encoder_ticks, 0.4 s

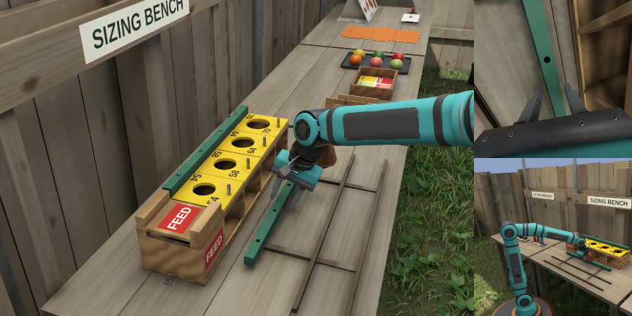R joints 4 -6 119 11 51 55, 634 -10 30, 29 13 -95, 86 39 32, 44. Camera -2 736 718, 64 -59 -50, -69 -73 -2
2099,1983,3398,2178,2630,2673,44

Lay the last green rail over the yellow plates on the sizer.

2098,1985,3400,2178,2627,2674,4
